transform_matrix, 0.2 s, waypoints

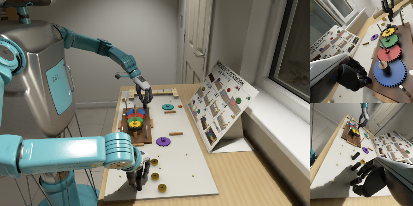R 454 -383 56, 0 0 -100, 50 87 0, 30, tips 15 24 124, 24 69 125, 6 70 125. L 485 137 67, 5 -4 -100, -77 64 -6, 8, tips 13 -35 124, 24 -56 125, 7 -59 124. Base. Camera 480 -863 564, 5 89 -45, 100 -6 -1
right matrix: -0.867 0.498 0.000 0.454 0.498 0.867 -0.002 -0.383 -0.001 -0.002 -1.000 0.056; gripper: 0.030; thumb: 0.015 0.024 0.124; index: 0.024 0.069 0.125; middle: 0.006 0.070 0.125
left matrix: -0.642 -0.766 0.046 0.485 -0.767 0.641 -0.039 0.137 0.001 -0.061 -0.998 0.067; gripper: 0.008; thumb: 0.013 -0.035 0.124; index: 0.024 -0.056 0.125; middle: 0.007 -0.059 0.124
base: 0.000 0.000 0.000

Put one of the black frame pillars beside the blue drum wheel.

right matrix: -0.868 0.497 0.001 0.455 0.497 0.868 -0.003 -0.383 -0.002 -0.002 -1.000 0.052; gripper: 0.031; index: 0.024 0.069 0.126
left matrix: -0.642 -0.765 0.047 0.485 -0.767 0.641 -0.039 0.137 0.000 -0.061 -0.998 0.062; gripper: 0.000; thumb: 0.019 -0.052 0.118; index: 0.021 -0.045 0.121; middle: 0.006 -0.052 0.121
